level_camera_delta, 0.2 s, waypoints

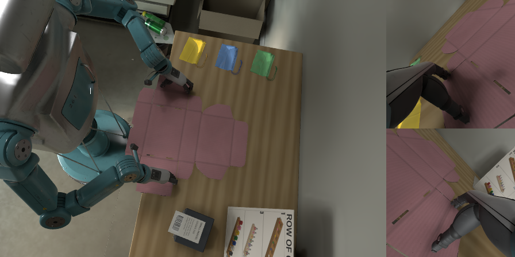R -44 1099 149, -6 100 1, 99 6 -15, 96, tips 15 -12 123, 21 106 124, 4 107 125. L 12 1099 534, -7 100 1, -99 -7 15, 96, tips 15 12 123, 21 -106 124, 4 -107 125. Base. Camera 1919, 8 95 30, 100 -8 0

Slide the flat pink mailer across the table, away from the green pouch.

R502494497500500501500t500500500i500500500m500499501 L503494503500500501500t500500500i500500500m500502500
